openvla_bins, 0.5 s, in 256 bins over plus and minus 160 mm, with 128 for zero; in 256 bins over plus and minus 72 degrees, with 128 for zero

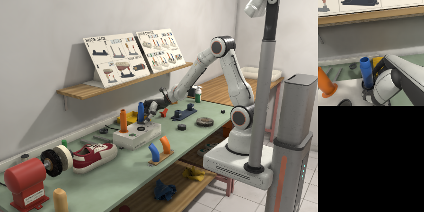R -106 83 1829, -54 84 -8, -56 -29 77, 32, tips 24 29 177, 21 100 178, 9 64 89, -14 60 80, -31 60 72. Base. Camera 762, 0 -95 -32

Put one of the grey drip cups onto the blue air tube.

128 128 128 128 128 128 74 127 124 128 127 134 128 128 127 134 128 125 132 127 128 131 128 128 128
